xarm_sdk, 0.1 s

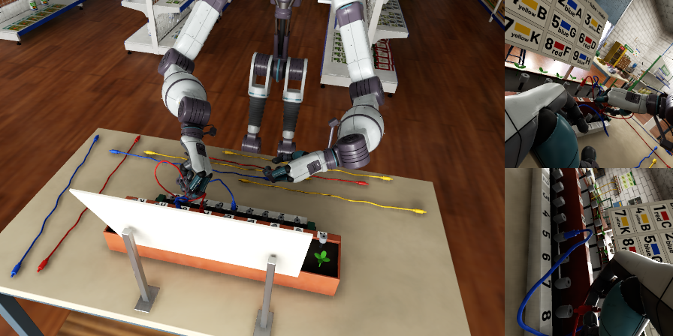R 898 -141 89, 49 -36 -80, 68 72 10, 1, tips 23 40 133, 28 66 135, 9 56 79. L 768 89 143, -32 -84 -43, -94 35 1, 12, tips 24 -35 134, 26 -81 135, 9 -54 93. Base. Camera 1590 176 861, -74 -13 -66, -20 98 4
right.set_servo_cartesian([898.1, -141.2, 88.9, 172.8, 36.7, 132.2])
right.set_gripper_position(5)
right.move_thumb(23.4, 39.7, 132.9)
right.move_index(28.3, 65.9, 135.3)
right.move_middle(8.7, 55.7, 78.9)
left.set_servo_cartesian([767.6, 88.8, 143.0, 178.3, -64.5, -108.9])
left.set_gripper_position(88)
left.move_thumb(23.8, -35.0, 133.7)
left.move_index(25.8, -81.5, 135.1)
left.move_middle(8.8, -53.9, 93.0)
base.move(0.0, 0.0, 0.0)

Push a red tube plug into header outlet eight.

right.set_servo_cartesian([899.2, -140.8, 84.5, 174.9, 34.7, 133.4])
right.set_gripper_position(1)
right.move_thumb(26.1, 55.6, 126.6)
right.move_index(30.9, 51.3, 126.8)
right.move_middle(8.7, 55.6, 78.6)
left.set_servo_cartesian([767.6, 88.8, 142.6, 178.3, -64.5, -108.8])
left.set_gripper_position(91)
left.move_thumb(23.9, -35.1, 133.7)
left.move_index(25.8, -81.4, 135.2)
left.move_middle(8.8, -54.0, 93.2)
base.move(-0.1, 0.1, 0.0)
